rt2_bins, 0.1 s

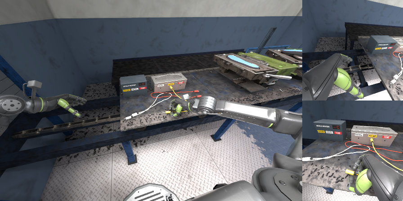R 465 -240 14, 11 55 -83, 98 -19 0, 11, tips 18 29 106, 17 65 107, 6 44 74, -10 40 66, -21 39 59. L 545 226 103, -5 -67 -74, -100 -3 9, 96, tips 15 12 123, 21 -106 124, 4 -106 125, -13 -107 122, -28 -104 102. Base. Camera 100 -20 474, 72 -20 -66, -27 -96 0

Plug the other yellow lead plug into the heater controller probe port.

0 130 128 123 128 128 127 226 128 128 128 128 128 128 128 128 128 128 128 128 128 128 128 128 128 128 128 128 128 0 128 128 128 128 128 128 128 128 128 128 128 128 128 128 128 128 128 128
